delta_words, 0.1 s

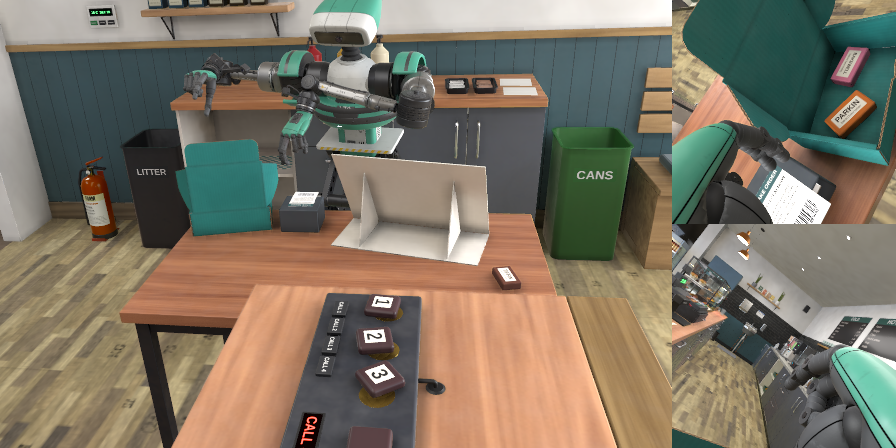R -415 428 1760, -11 72 -69, -12 -70 -71, 55, tips 15 -1 124, 15 94 125, 6 43 74, -10 40 66, -21 39 60. L -159 620 1823, 5 100 6, 61 -8 79, 80, tips 15 1 124, 24 -94 126, 6 -94 125, -10 -40 66, -22 -39 60. Base. Camera 814, -2 43 90, 100 5 0

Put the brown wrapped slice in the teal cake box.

R right 0 tipaway 0 close 1t500500500i500499500m500500499r499500500l500501500 L right 33 up 20 near 18 tipaway 1 cw 3 close 1t500499500i500500500m500500500r500500500l500500500 B500500500
